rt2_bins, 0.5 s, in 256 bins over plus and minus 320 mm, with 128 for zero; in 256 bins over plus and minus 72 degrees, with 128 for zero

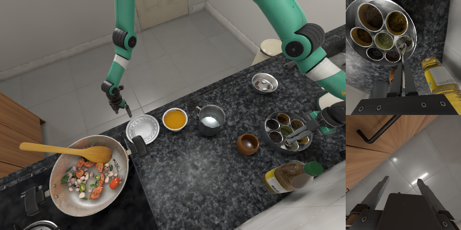R 289 -286 698, 4 -1 -100, 1 -100 1, 80. L 309 536 923, 19 -31 -93, 86 51 1, 5. Base. Camera 678 197 1595, -45 -19 -87, -30 95 -5

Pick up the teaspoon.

0 128 128 128 128 128 128 0 121 132 125 135 124 114 255 128 128 128
